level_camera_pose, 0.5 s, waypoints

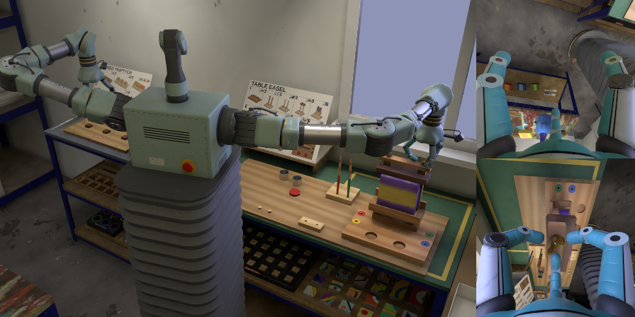R 596 814 1342, 0 100 0, -87 0 -50, 39, tips 0 -28 133, 24 13 132, -24 14 132. L -561 690 1645, 0 100 0, 99 0 17, 142, tips 0 82 147, 71 -41 147, -71 -41 147. Base. Camera 1131, -1 50 86, 100 3 0
R649703585500600500413500450039t500500500i500500500m500500500 L360672661500600500599500517142t500500500i500500500m500500500 B500500500

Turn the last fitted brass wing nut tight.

R649704585500600500528500404031t500506500i496498501m503498500
